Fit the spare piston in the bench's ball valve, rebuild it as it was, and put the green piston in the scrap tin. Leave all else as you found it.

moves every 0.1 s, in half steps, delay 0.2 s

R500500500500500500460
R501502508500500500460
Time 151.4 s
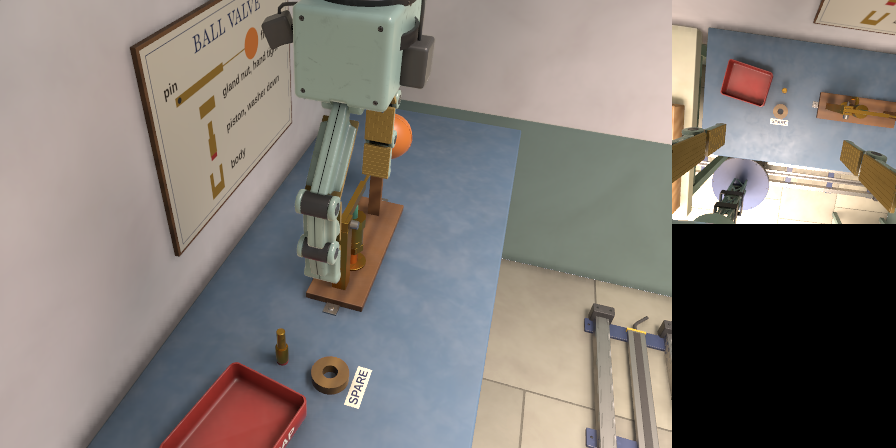C538 R505592371500600500532500595176e576435310

R503506520500500502460
R506516544501500504460
R510524569501500506460
R515532593503500506460
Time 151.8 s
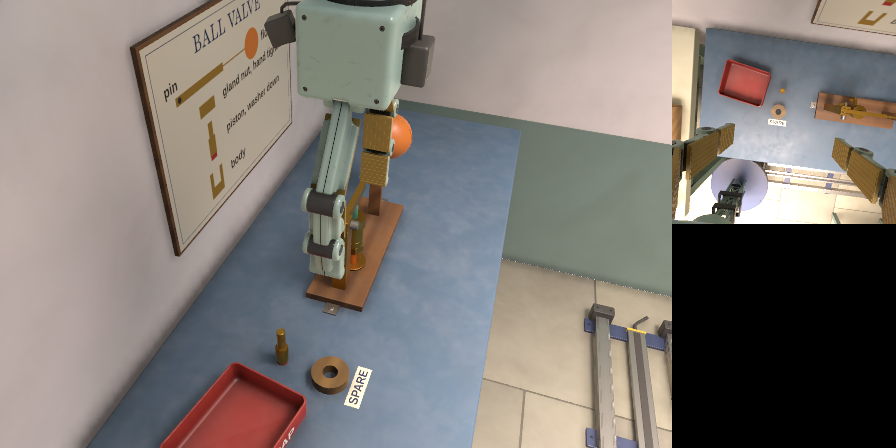C538 R505593373499600500532500595149e576435311

R517536605503500508460
R517542605505500509460
R516548601506500511460
R514552585505500509460
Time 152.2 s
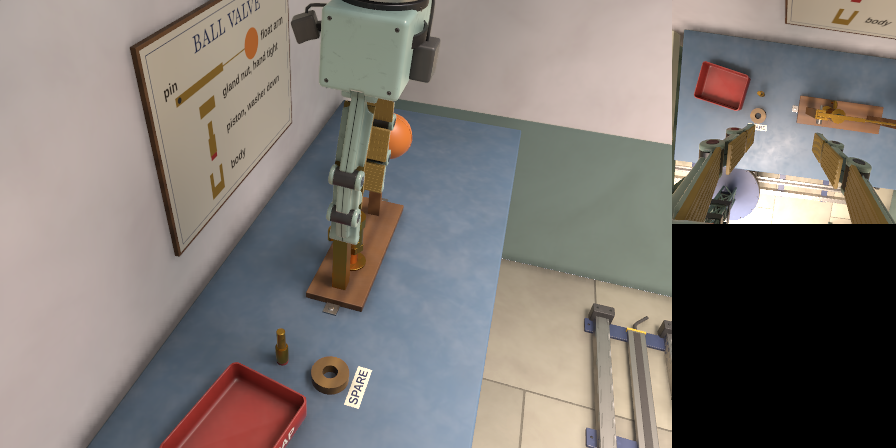C538 R508599392495600501532501595091e576441322

R511552563505500507460
R503546538507500505472
R502534516
R501518504505500503500
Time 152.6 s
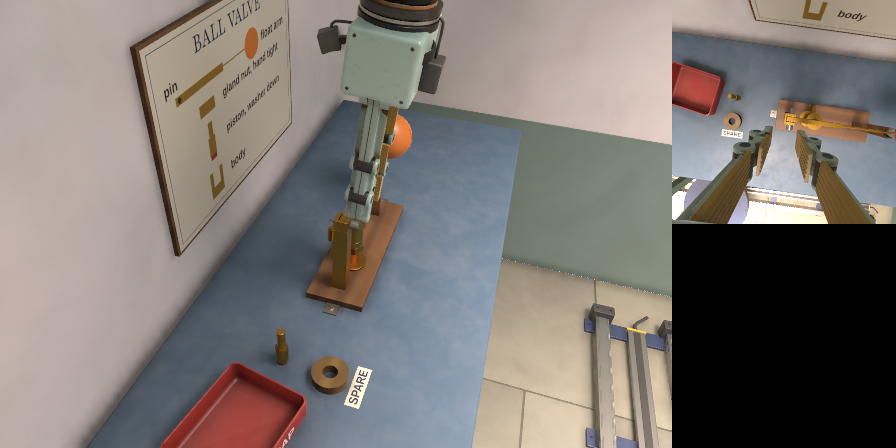C538 R511610408490599502532502595034e576449335

hold
hold
hold
R500502500
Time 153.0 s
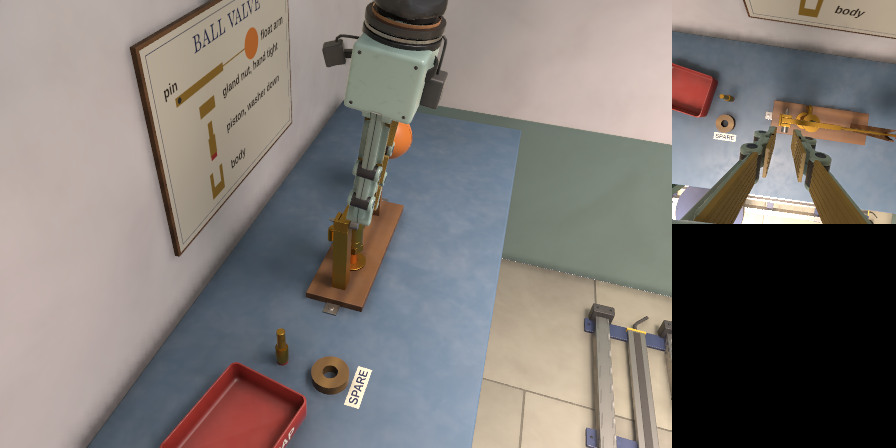C538 R511613409488599504532500595027e576451337

R500510500
R500520500
R500530500
R502534500
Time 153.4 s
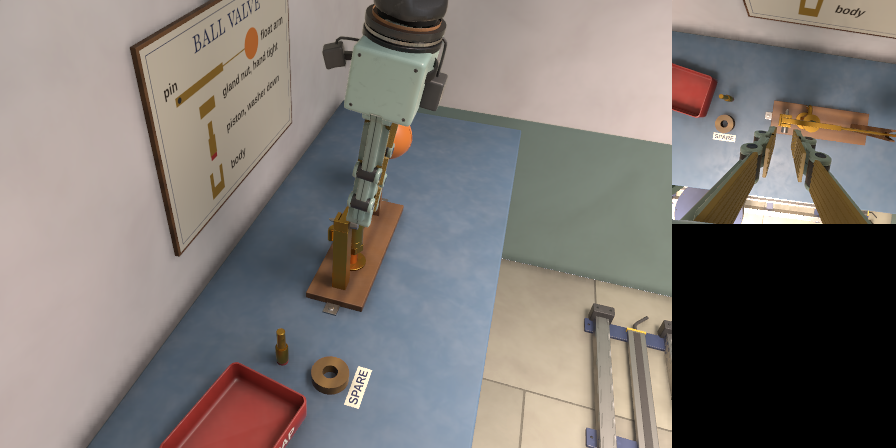C538 R511615409488599504532500595027e576451337

R502530500
R500520500
hold
hold
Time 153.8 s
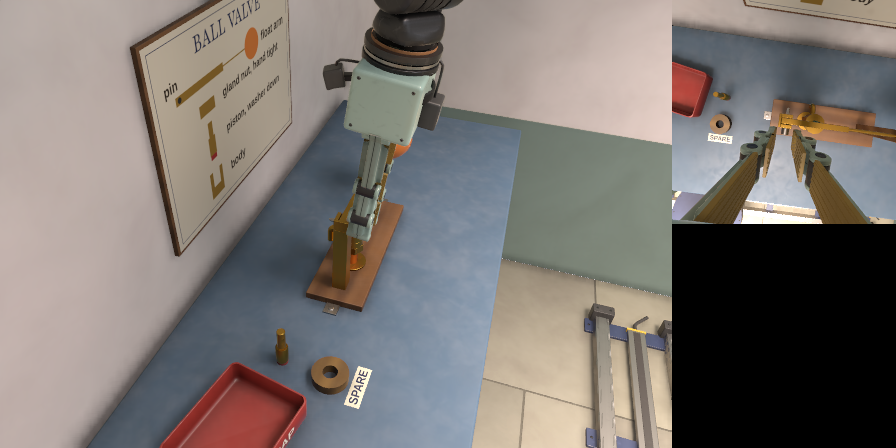C538 R511621409488599504532500595027e574454340

R500500500500500500473
hold
hold
hold
hold
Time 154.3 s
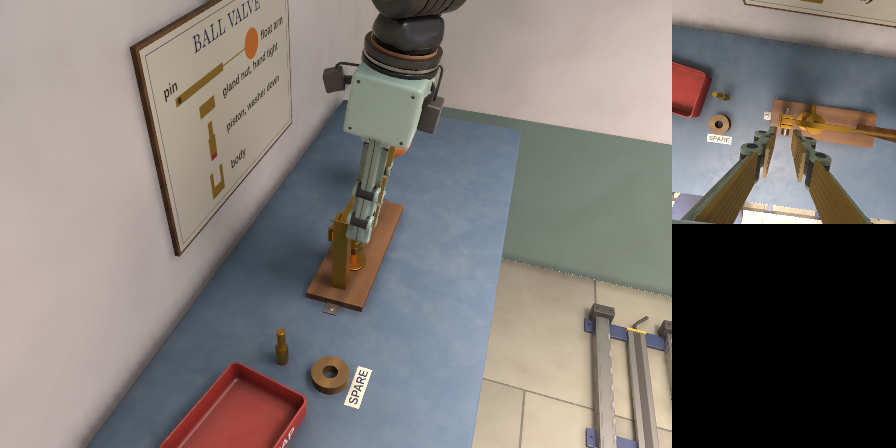C538 R511622409488599504532500595026e574454340

hold
hold
hold
R512500496
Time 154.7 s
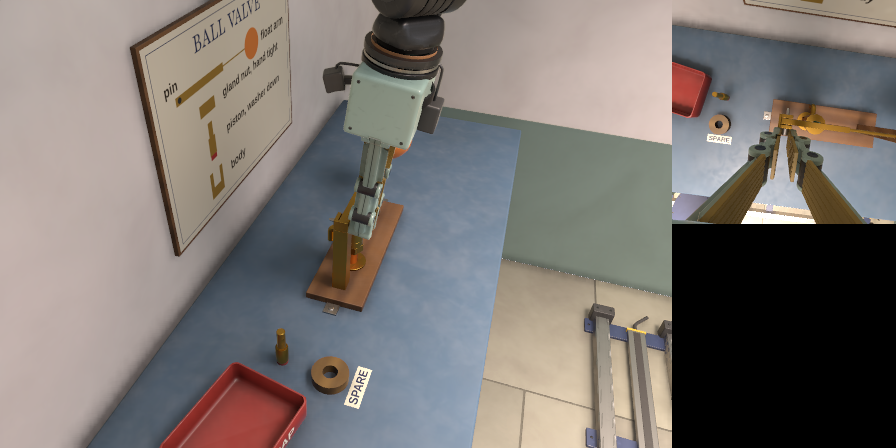C538 R511622409488599504532500595011e574454340

R523500491
R535500487
R540500486500502498500
R546502483500508498500
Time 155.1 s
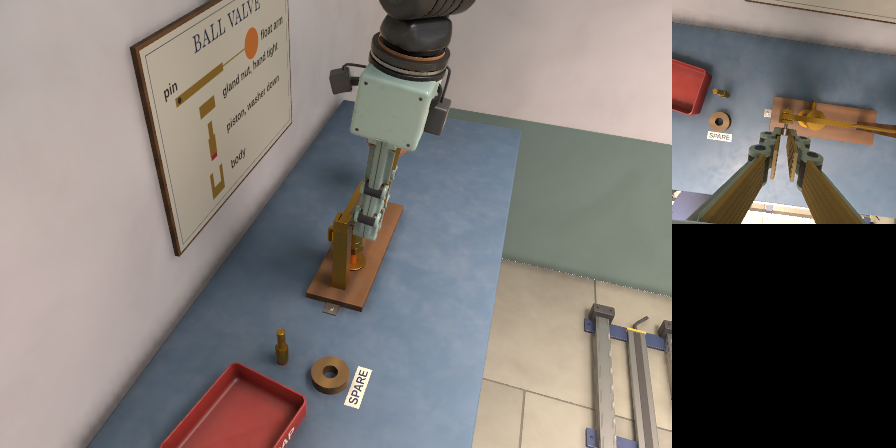C538 R514622408488599504532500595011e575453340

R548506481497514496500
R541518476495524495500
R531530473495534493500
R518542469495538493500
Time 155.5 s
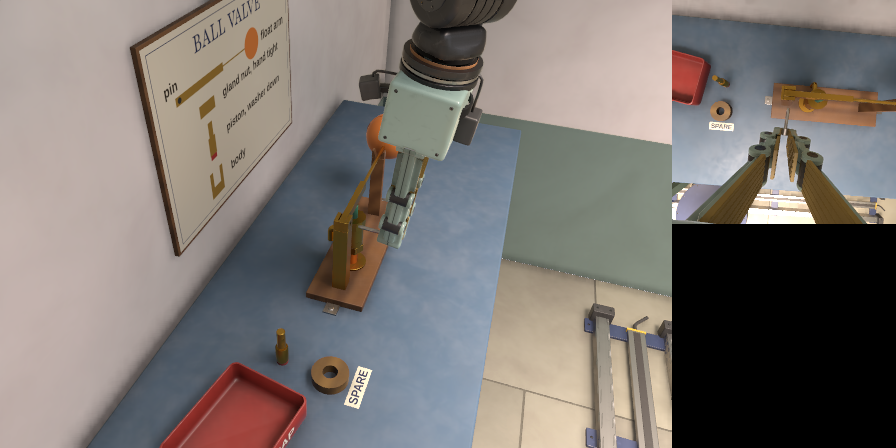C538 R523622404488599505538500592011e579450339

R505548467495538493500
R497558464495538495500
R489566465495538495500
R488564469497538494500
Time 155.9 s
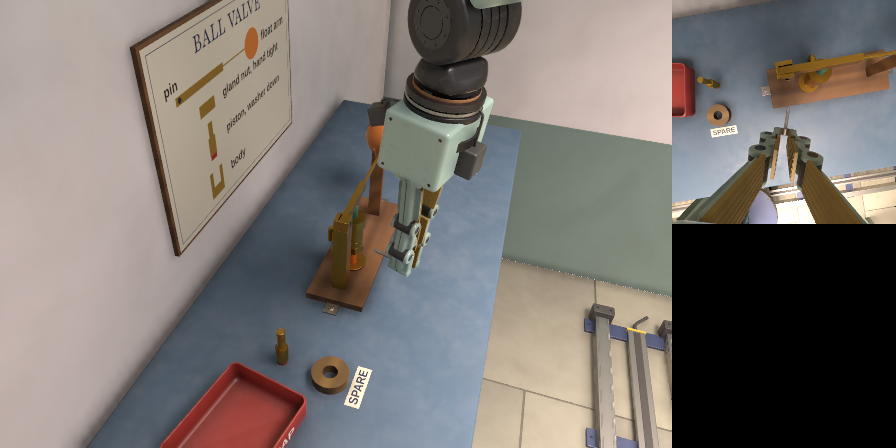C538 R526631398494600503562501579011e576452339

R490560473495538495500
R493556477495536497500
R494552483495532497500
R494540489498526498500
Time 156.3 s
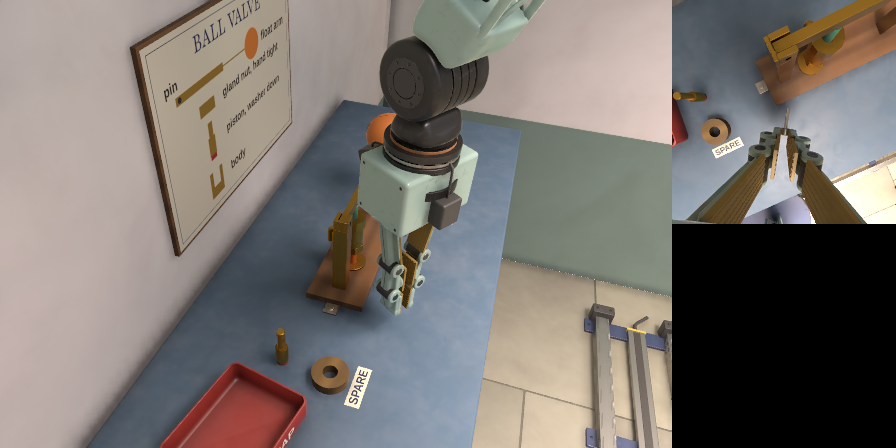C538 R524644392498600502581500559011e568460341

R497524496500518498500
R500510500500508500500
hold
hold
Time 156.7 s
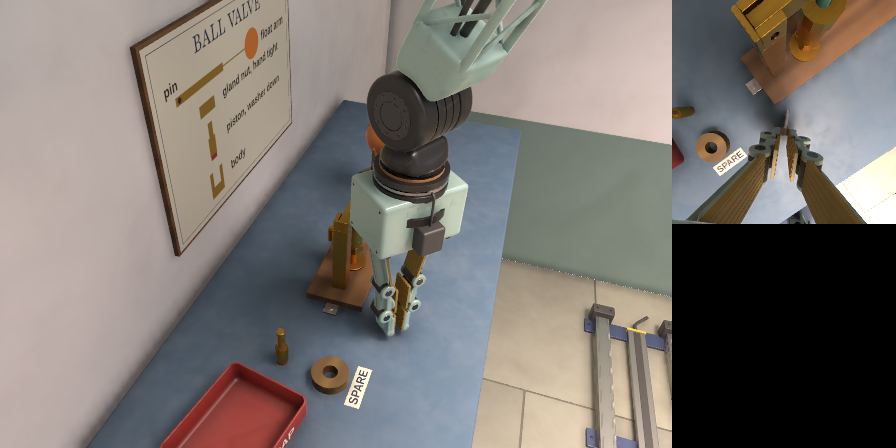C538 R523652390500600500589500545011e563466344

hold
R500504500
R500510500
R500512500
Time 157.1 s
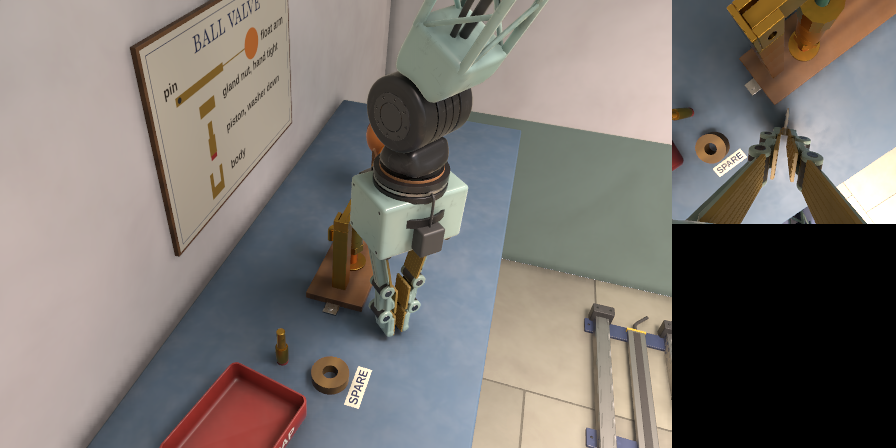C538 R523652390500600500589500545011e563466344

R500510500500500500514
R500506500
hold
hold
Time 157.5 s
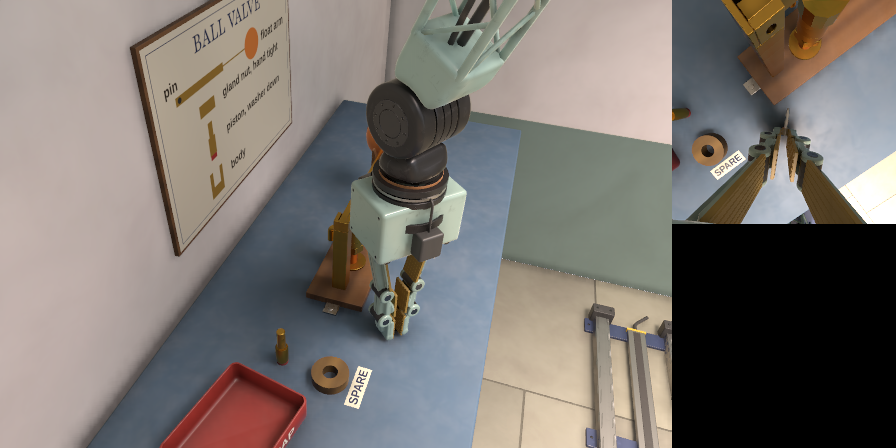C538 R523654390500600500589500545011e562467345

hold
hold
hold
hold
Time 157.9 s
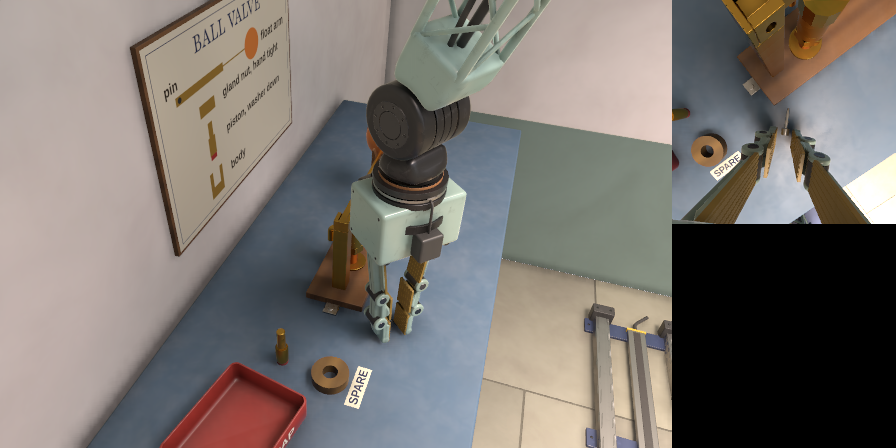C538 R523654390500600500589500545025e562468345

R500488500
R500472500500502500497
R500448502500510500500
R497430510500520500500
R491412525500528500500
R487408540498532500500
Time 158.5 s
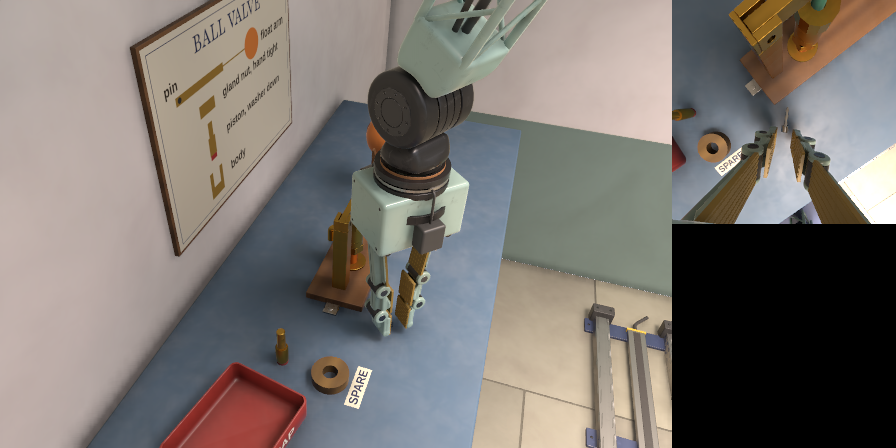C538 R523649390500600500591500542024e564464343

R484412555498536498500
R481418567500536498500
R476424576500534500500
R475430580500532500500
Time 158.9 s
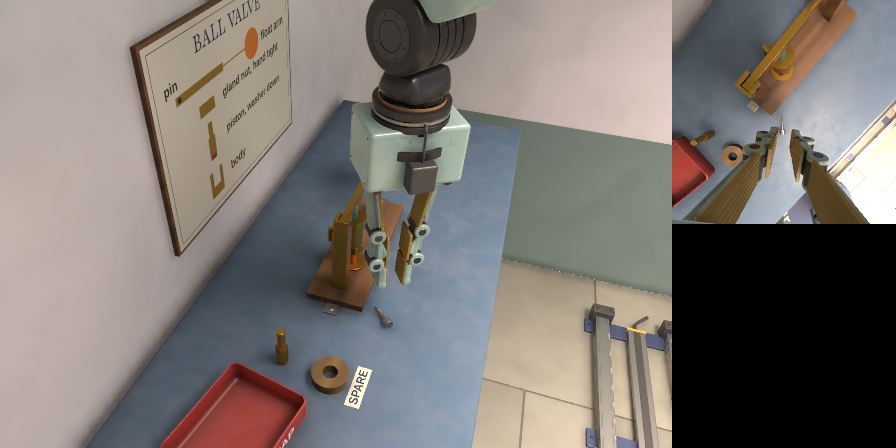C538 R521631397500600500598500521022e570456339

R474438587500532500500
R472446587500532500500
R475460580502534500500
R478476572502534500500
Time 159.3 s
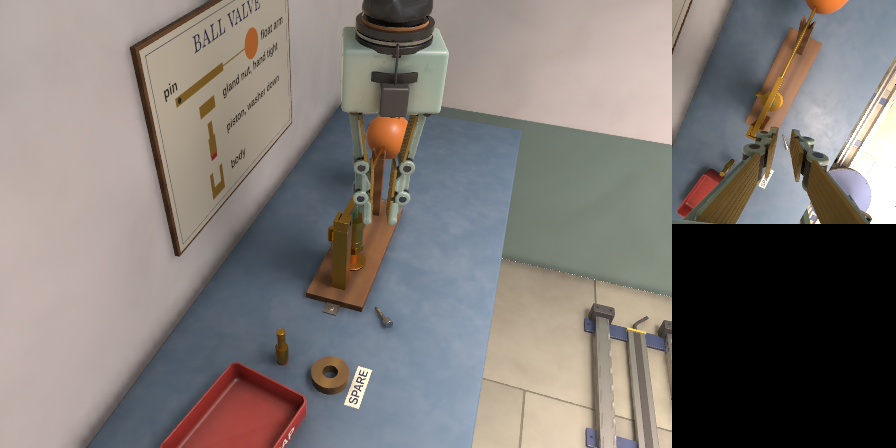C538 R516616413500600499600500498022e573457342

R482502557502528502500
R486520544502522502500
R493530523502514502500
R495524511504508501500
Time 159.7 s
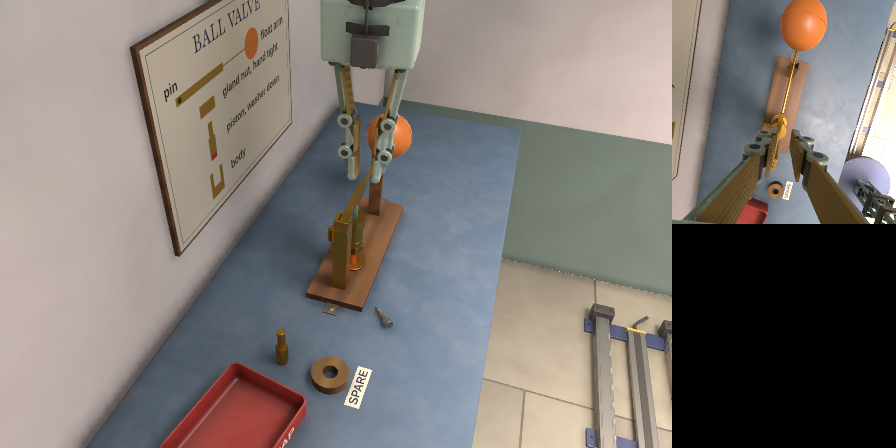C538 R511609428501600499597499475022e572463349

R500512502
hold
hold
R500500500500500500500
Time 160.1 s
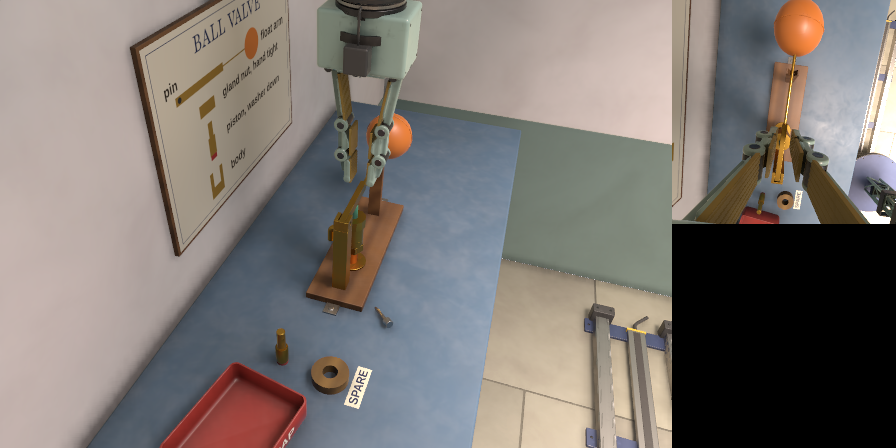C538 R510614431500600500595500468022e570467351

hold
hold
R500510500
R500520500
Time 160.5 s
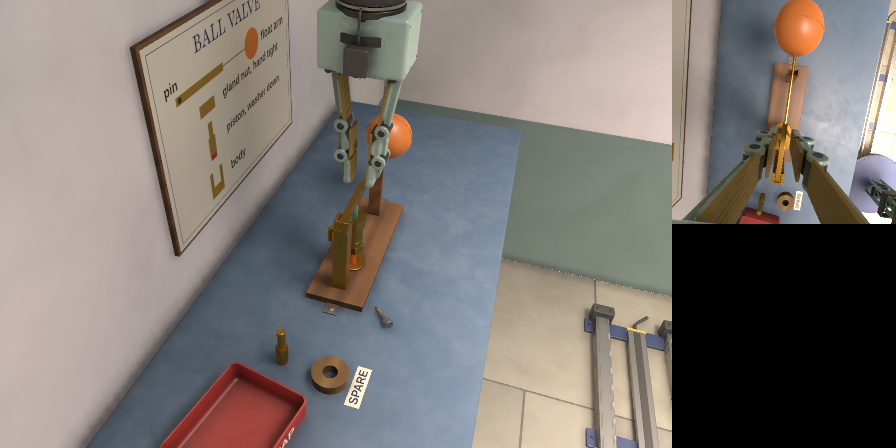C538 R510614431500600500595500468022e570467351

R500532500
R500534500
R498528500
R498520500
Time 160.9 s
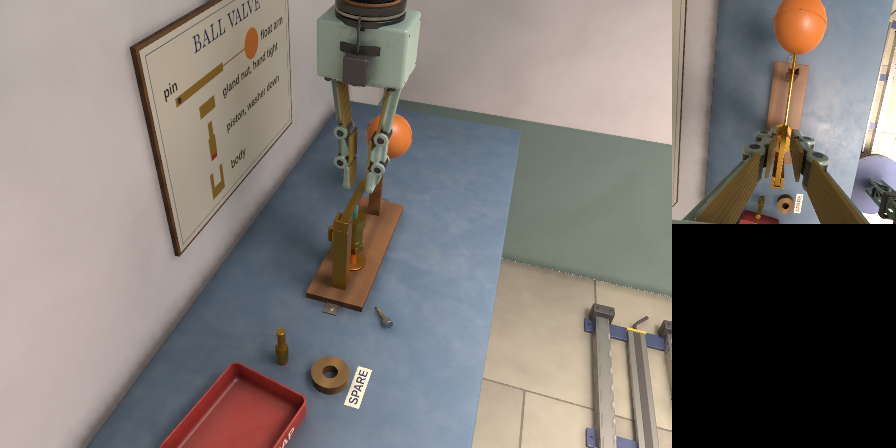C538 R510618431500600500595500468022e570469352

R500510500
hold
hold
R500498500500500500478
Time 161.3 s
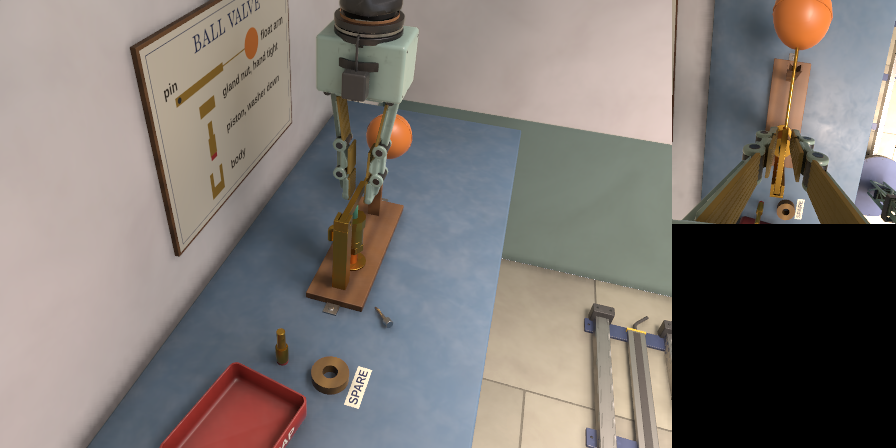C538 R510622431500600500595500468022e569471354

hold
R500500500
hold
hold
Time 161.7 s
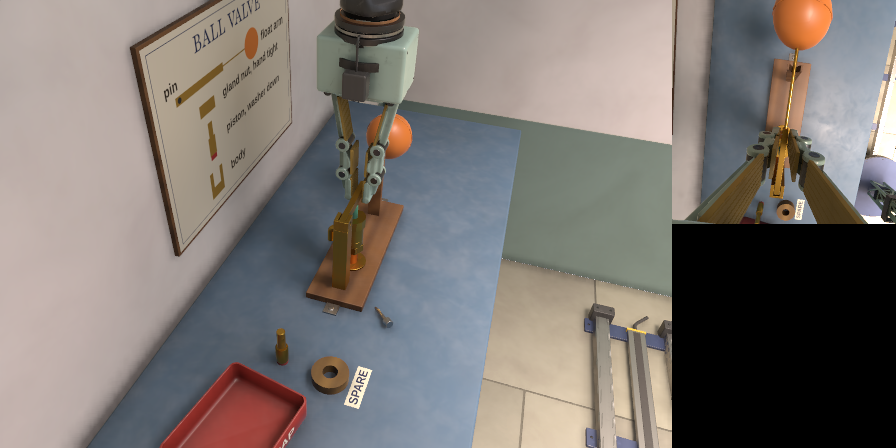C538 R510622431500600500595500468009e569471354

hold
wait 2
R500488500
R500474500
R502454500
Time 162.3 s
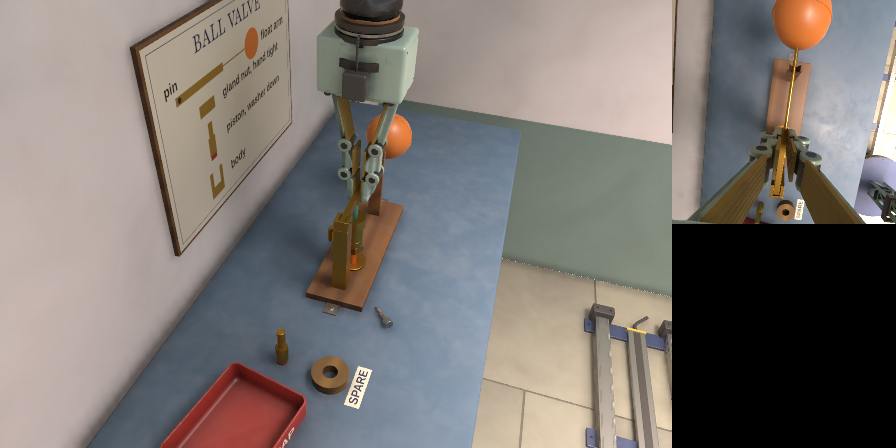C538 R510622431500600500595500468008e569471354

R504448499502500500500
R516458496
R529484490504500497500
R544526484506500497500
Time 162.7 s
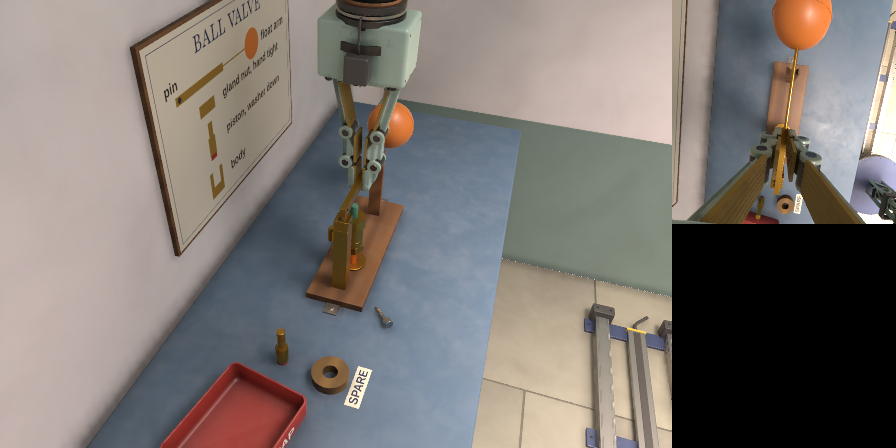C538 R511615431500600501595500468008e570467351

R554558480506500497500
R559582477506500497500
R562592479504500497500
R558594480506500497500
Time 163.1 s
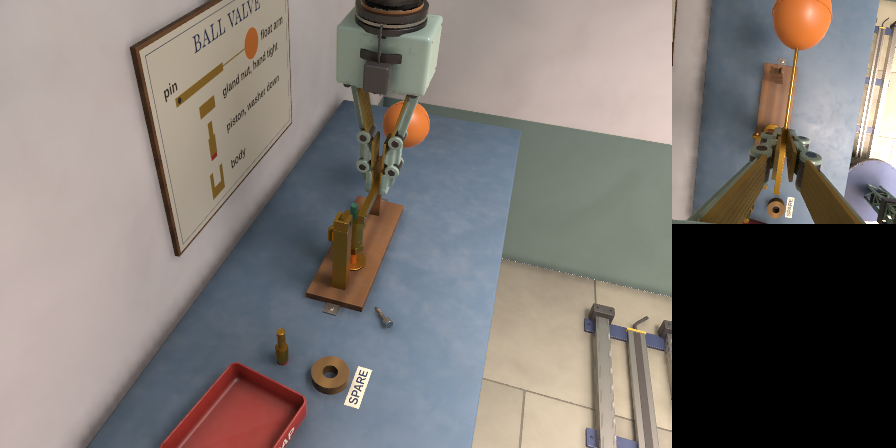C538 R519619428501600505595501468008e573462349

R552590483505500495500
R540578484503500495500
R529566488503500495500
R519546491
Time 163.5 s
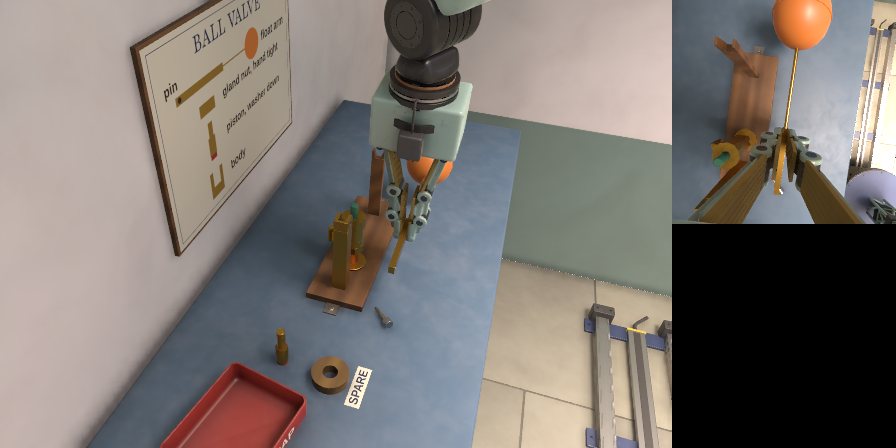C538 R531639424502600509595501468008e574466353

R508526497502500500500
R502508500
R500502500
hold
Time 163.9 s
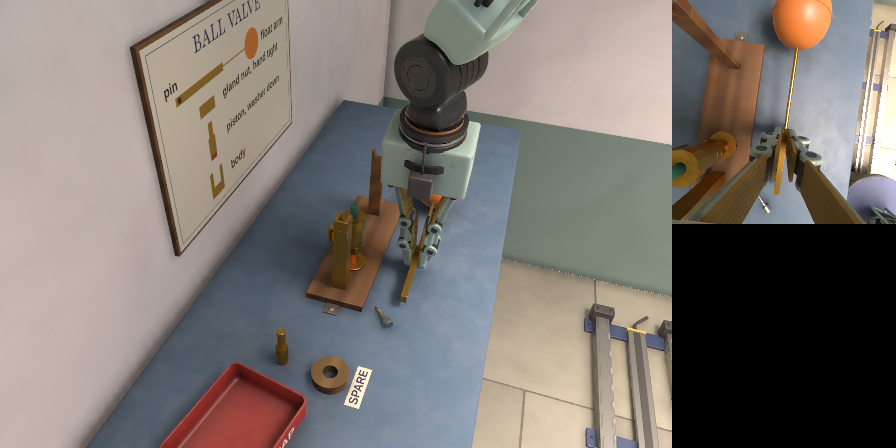C538 R535649423504599512595500468008e572470356

hold
R500504498
R500510498
R500512500
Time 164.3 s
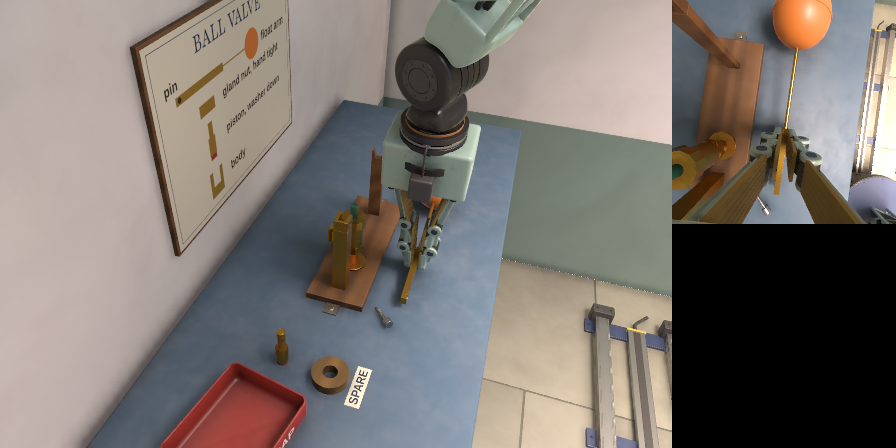C538 R535650423504599512595500468008e572471356

R500510500500500500513
hold
hold
hold
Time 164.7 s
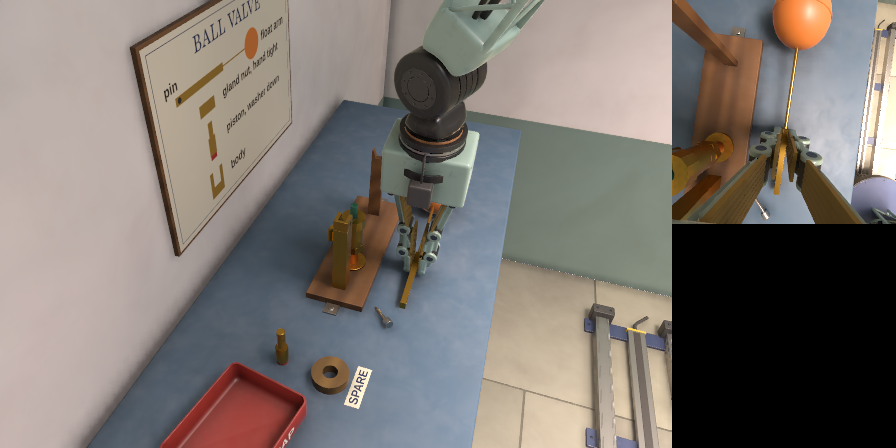C538 R535653423504599512595500468015e571472357

hold
hold
R500490500
R500476500500502500500
R500456500500508500500
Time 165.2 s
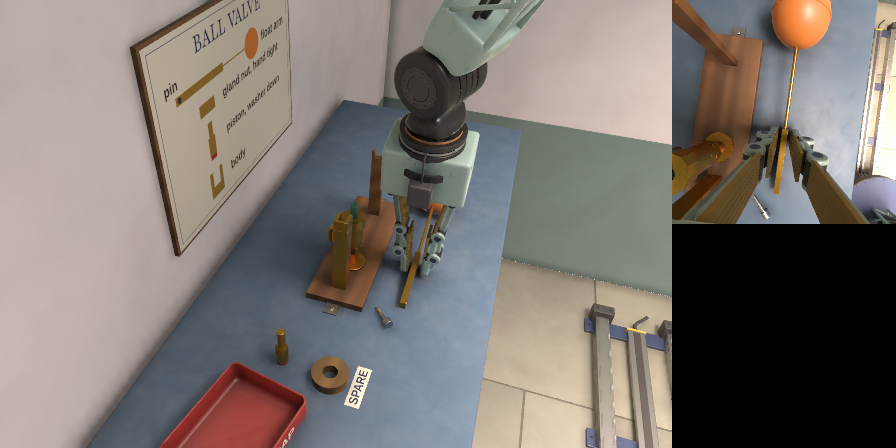C538 R535652423504599512595500468021e571472357

R496442501498516500530
R486430500496524503500
R476424501494532503500
R464424501494536503500
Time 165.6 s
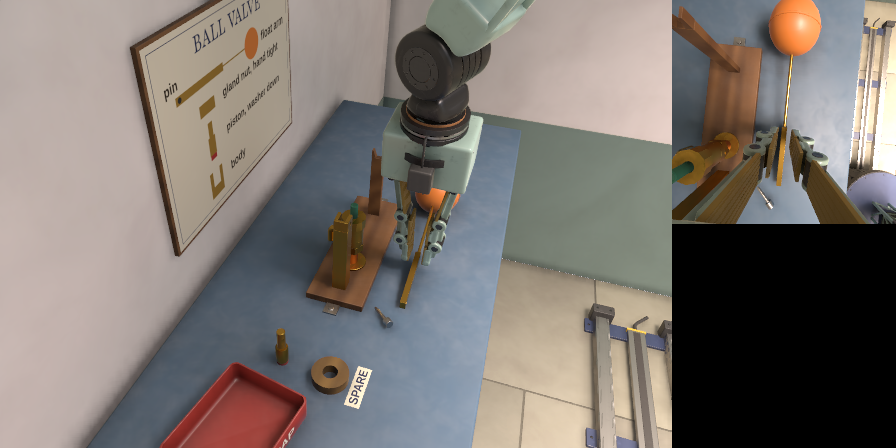C538 R535645423504599511593501463022e573467354

R454428504494536503500
R444428506494534503500
R436430507494534503500
R434442505495534505500
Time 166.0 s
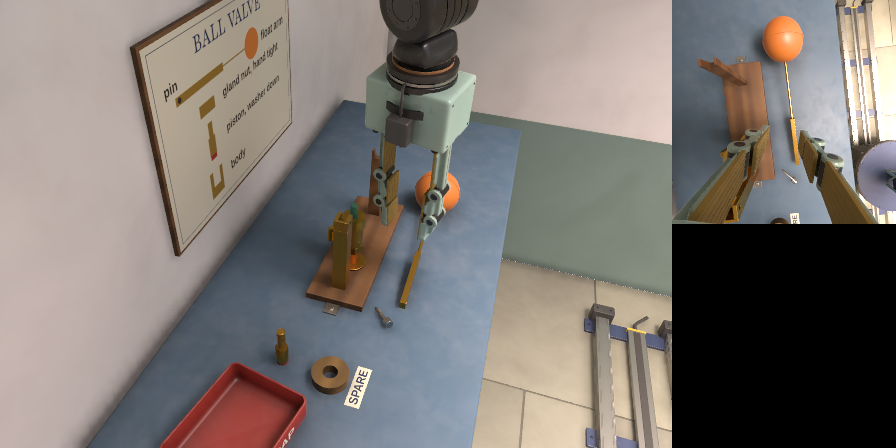C538 R528629423504600507582501442051e574462349

R438458503495536505500
R448484505497534505500
R456506504497532505500
R472530502497528505500
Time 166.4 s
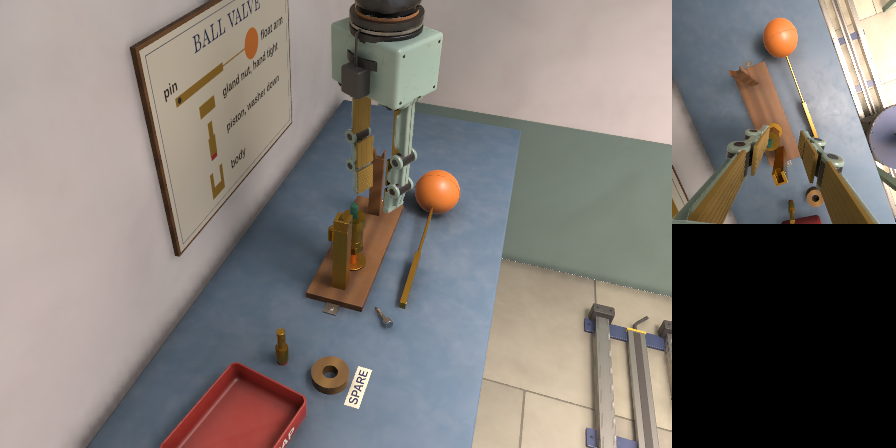C538 R515616424503600503565500424051e571462347

R482542503497522505500
R492538501499514504500
R498526500500508502500
R500510500500504502500
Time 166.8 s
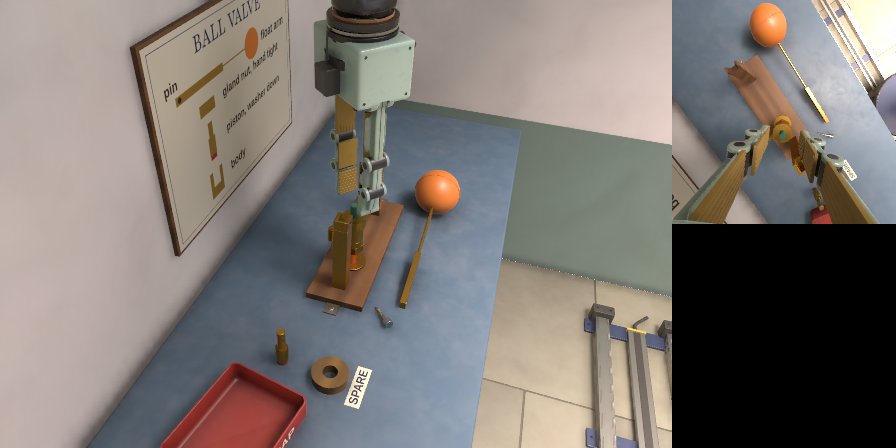C538 R509620424501600500548499412051e567467349

R500504500
hold
hold
R500506500
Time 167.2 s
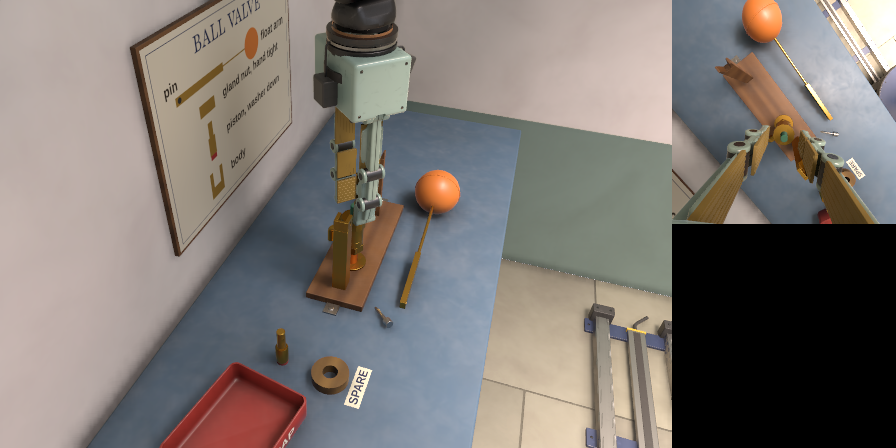C538 R508624425500600500544499410051e567469351

R500514500
R500522500
R500526500500502500500
R500522500
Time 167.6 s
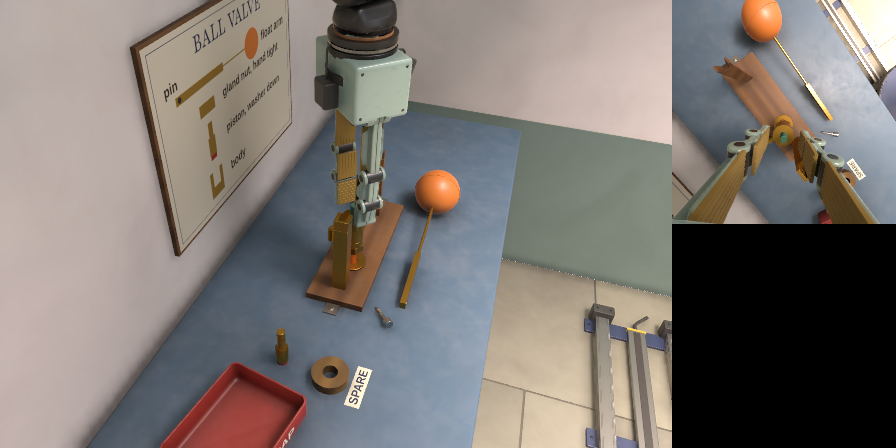C538 R508625425500600500544499410051e566469351

R498516500
hold
R500502500
R500500500502500500476
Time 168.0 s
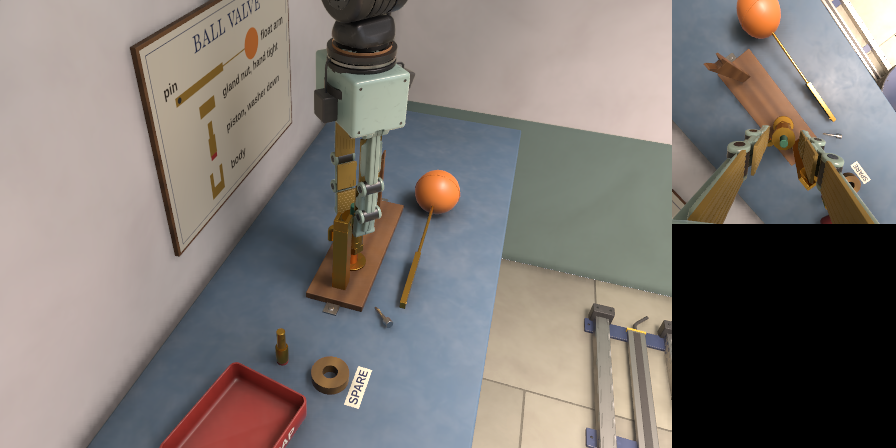C538 R508630425500600499544499410051e565472352

hold
hold
hold
hold
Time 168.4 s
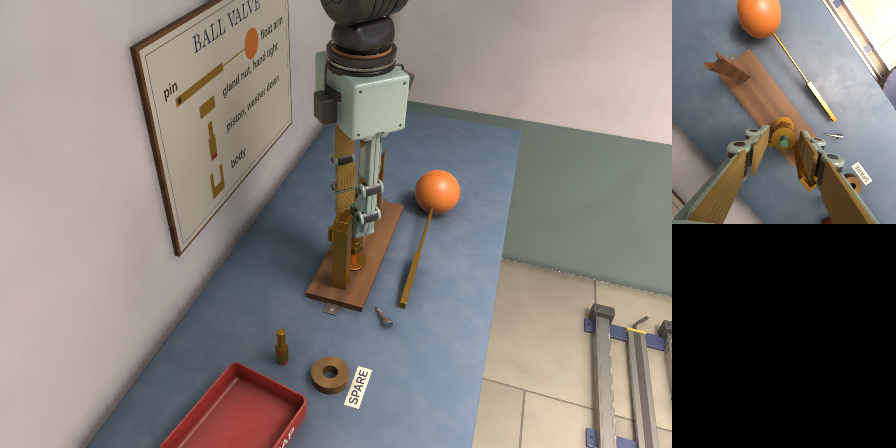C538 R508630425500600500544500410051e565472352

hold
hold
hold
R500500500500484502500
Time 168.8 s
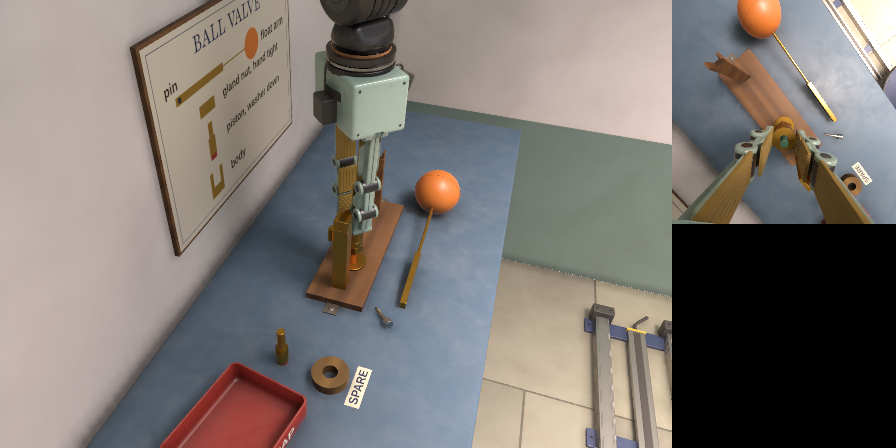C538 R508630425501600500544500410037e565472352

R500500500498466502500
R500500500498442500500
R500500500500424500500
R500500500500414500500
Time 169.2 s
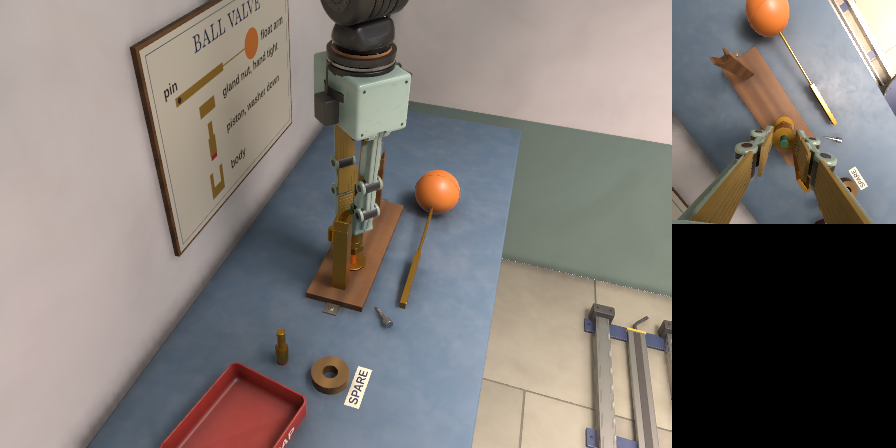C538 R508630425500600500553500415037e565472352

R500500500498414500500
R500500500500414500500
R500500500500416500500
R500500500498416500500
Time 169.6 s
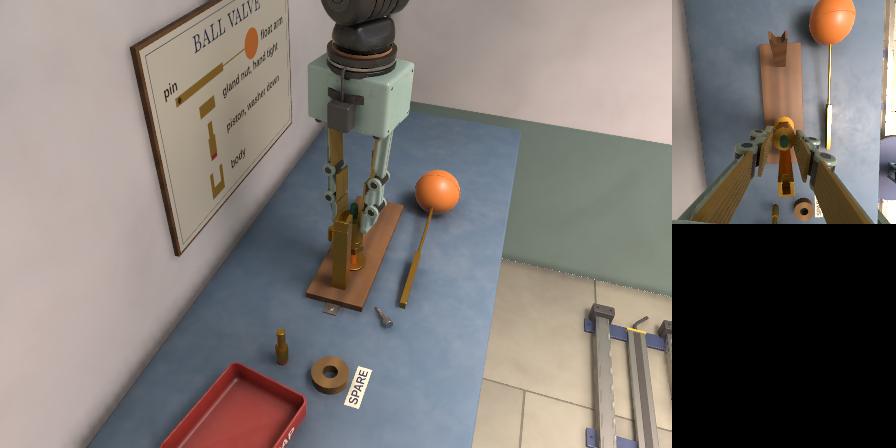C538 R508630425500600500591500458037e565472352

R500500500500414500500
R500500500500414500500
R500500500500416500510
R500500500500436500507
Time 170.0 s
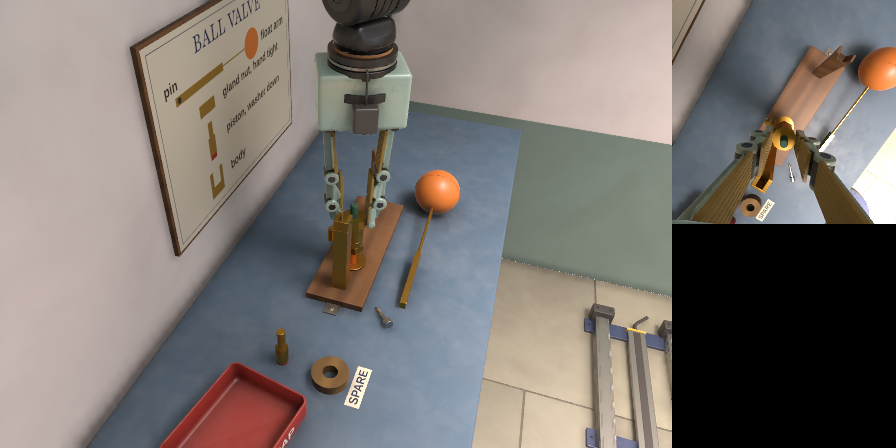C538 R508630425500600500598500518037e565471352

R500500500500466500500
hold
R500500500500502500500
R500500500500524500500
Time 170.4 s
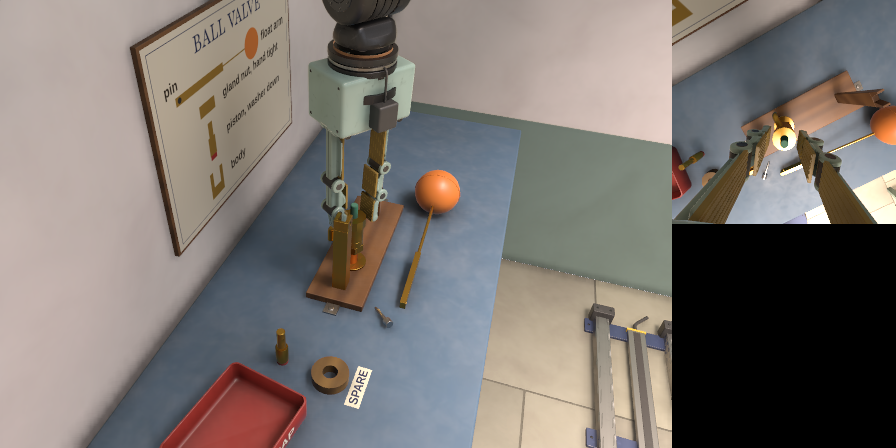C538 R508630425500600500581500559044e566471352

R500500500500556500500
R500500500500578500500
R500500500500584500500
R500500500500584500500
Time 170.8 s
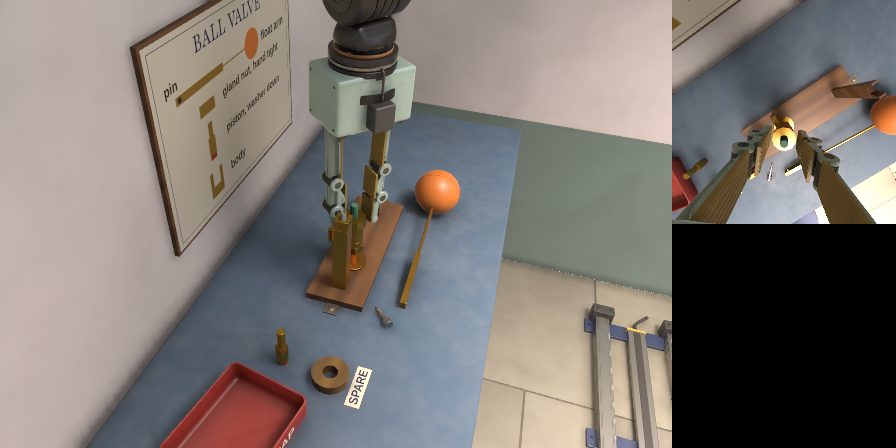C538 R508630425500600500590500544044e566471352

R500500500500584500500
R500500500500584500500
R500500500498584500500
R500500500500584500500
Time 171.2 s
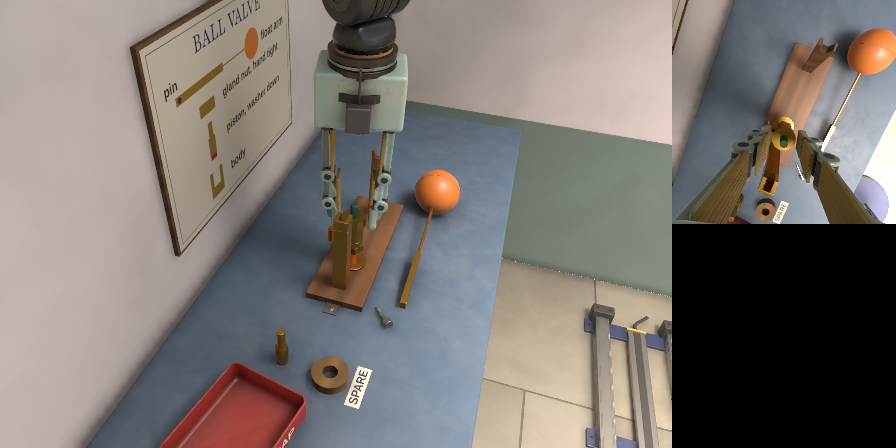C538 R508630425500600500599500485044e565471352

R500500500500584500500
R500500498500584500500
R500500500500584500500
R500500500500576500484
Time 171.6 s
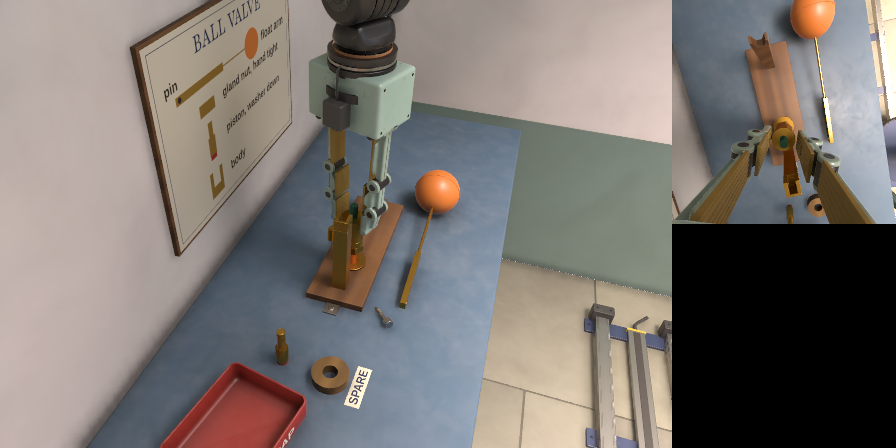C538 R508630424500600500573500431044e565472352

R500500500500548500500
R500500500500520500500
R500500500500502500500
R500500500500490500500
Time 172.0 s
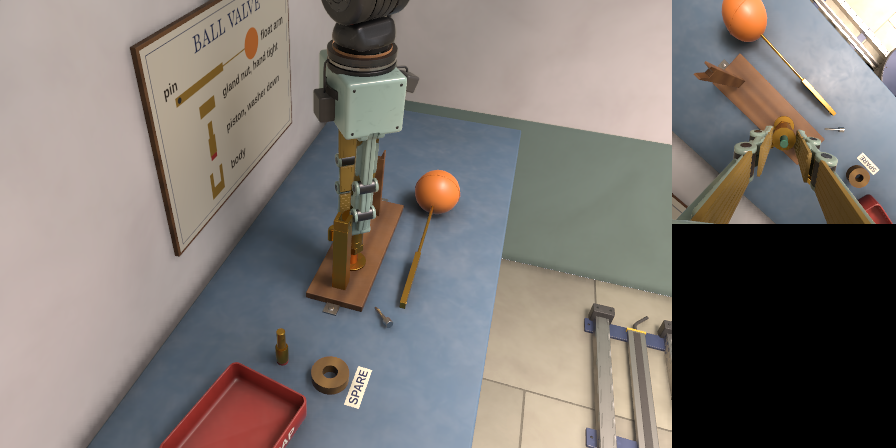C538 R508630425500600500530500405038e565472352

R500500500500460500500
R500500500500432500500
R500500500500416500500
R500500500500416500500
